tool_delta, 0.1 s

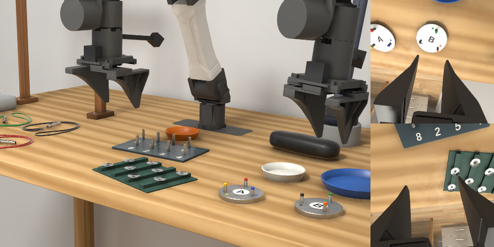R -122 231 1202, -1 100 1, 83 2 -56, 75. L 233 227 931, -9 100 -2, 76 6 -64, 40. Camera 350, 0 22 97, 100 -2 0

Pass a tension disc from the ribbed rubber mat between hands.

L493463505501494505501
